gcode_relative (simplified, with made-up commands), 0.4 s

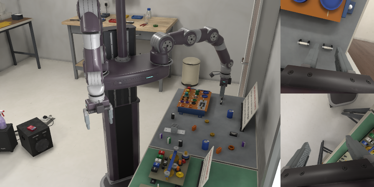R 320 -259 245, 0 0 -100, 0 100 0, 94. L 39 682 46, 0 -1 -100, -74 67 -1, 44. Base. Camera 1322 -490 938, -81 35 -47, 40 91 -1

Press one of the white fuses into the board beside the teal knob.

T1 G91 G1 X0.1 Y-0.3 Z-0.1
T2 G91 G1 X1.2 Y2.6 Z-2.2 A0.2 B-0.2 C-0.8 S43.6
